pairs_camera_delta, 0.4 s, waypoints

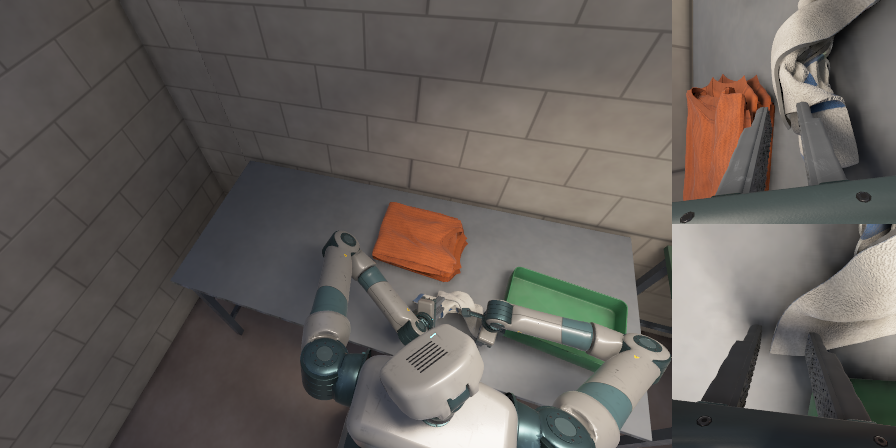R 518 401 1274, 14 52 84, 47 -78 41, 44. L 371 285 1267, 56 -15 82, 0 98 18, 26. Base. Camera 1342, -10 -57 -81

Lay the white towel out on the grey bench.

R: position x=+0 y=+2 z=+3 | L: position x=+0 y=+0 z=+0 | base forward=+0 left=+0 turn_left=+0.0
